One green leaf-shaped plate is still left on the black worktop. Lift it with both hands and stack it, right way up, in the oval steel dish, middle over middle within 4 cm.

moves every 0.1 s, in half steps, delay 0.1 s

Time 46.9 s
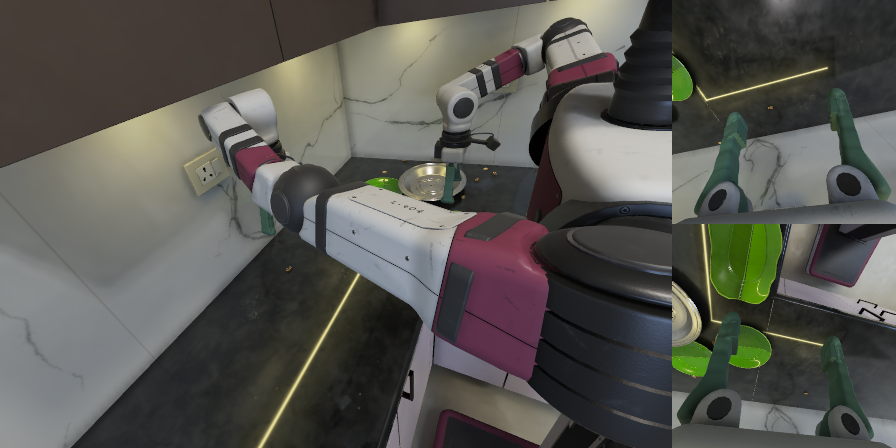C535 R560610424500600500455500411100e615535433 L459587382500600500455500411100e484547329

hold
E510501
E534504
E563507
E581509
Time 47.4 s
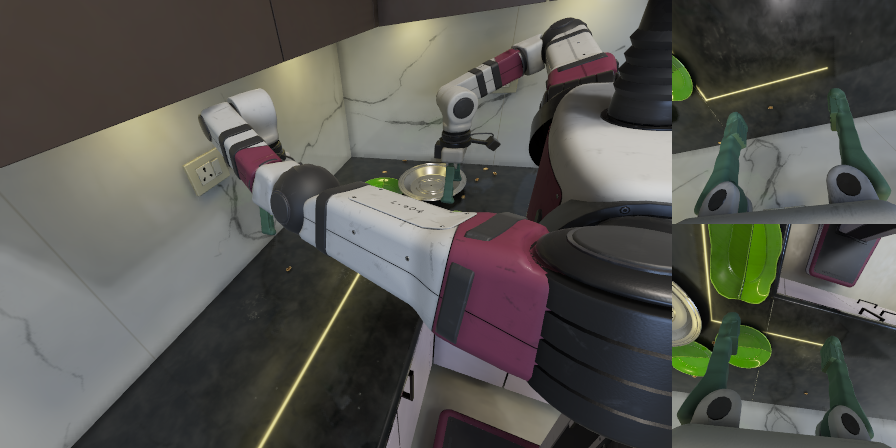C535 R560610423500600500455500411100e615535433 L459587382500600500455500411100e484547329

E577509
E553506
hold
hold
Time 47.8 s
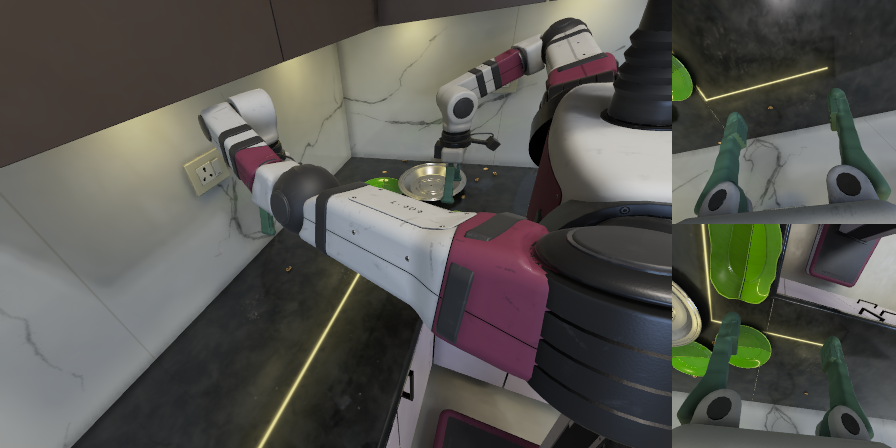C535 R560610423500600500455500411100e615535433 L459587382500600500455500411100e484547329

L500500500
hold
hold
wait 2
R500508500e500510500 L501508498e500510500
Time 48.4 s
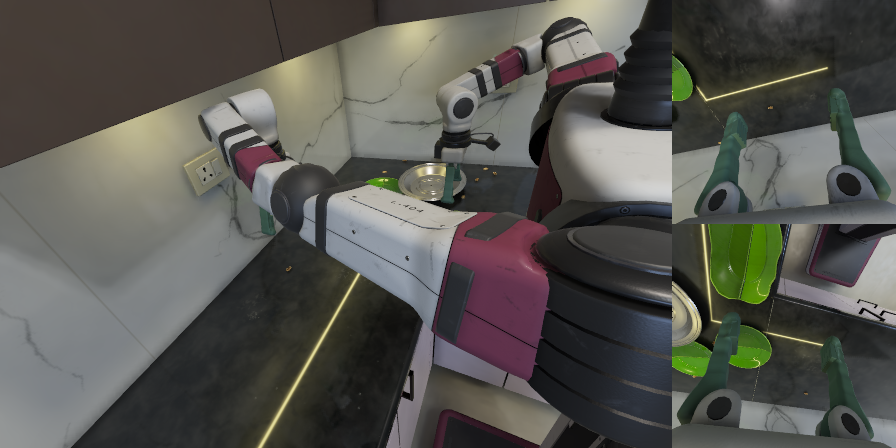C535 R560610424500600500455500411100e615534433 L459587382500600500455500411100e484547329

R500522500e500524500 L501522498e500524500
R498536499e502548501 L500538500e500538500
R498548499e506574502 L499548502e500546500
R498554499e508582503 L500552500e500550500
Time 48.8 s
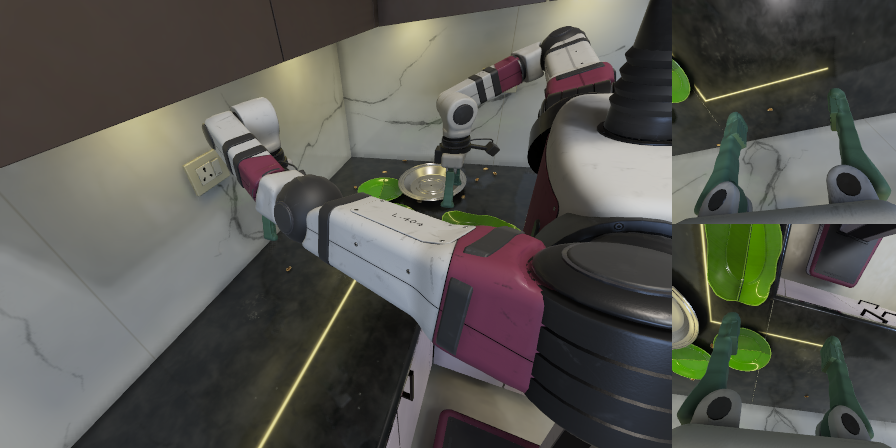C535 R560615423500600500455500411100e615540433 L459592382500600500455500411100e484552329

R500548500e504560501 L500548500e500548500
R500540500e500540500 L500540500e500542500
R501538498e498536499 L499538497e500540500
R499536497e498532499 L499536497e500538500
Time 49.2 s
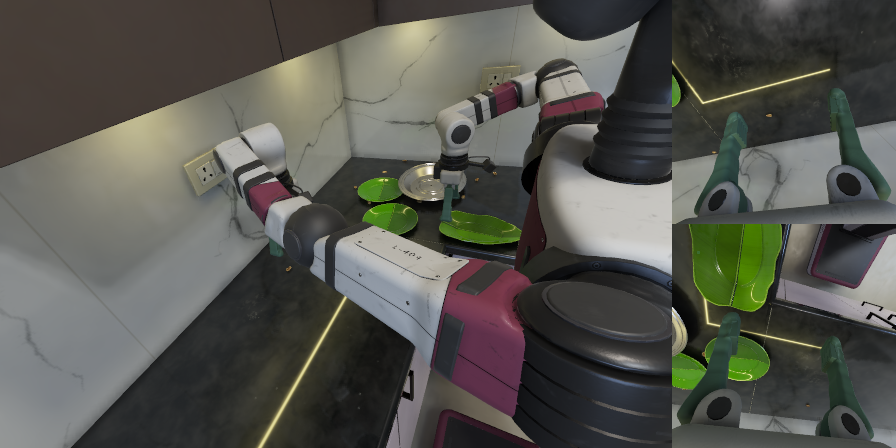C535 R560625424500600500455500411100e616554434 L459602383500600500455500411100e484562329

R500526500e489494498 L500526500e500530500
R500512500e491482496 L500512500
hold
hold
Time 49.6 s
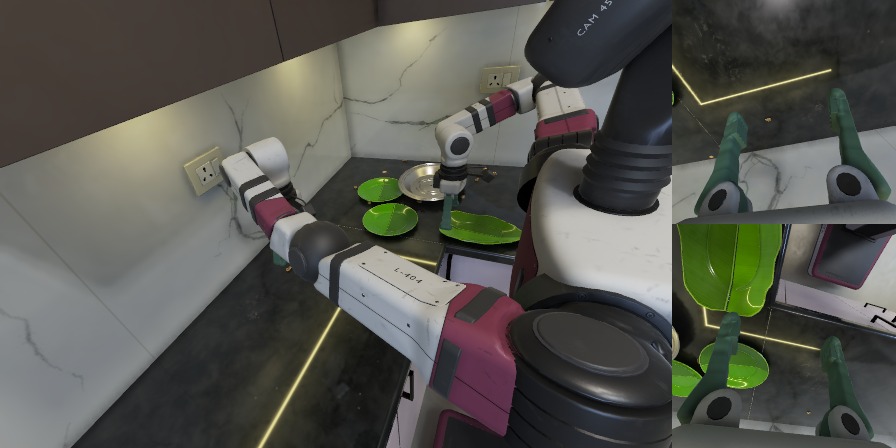C535 R560631424500600500455500411100e615556433 L459608382500600500455500411100e484568329

hold
hold
R504506505498512496460
R510510511494524494460
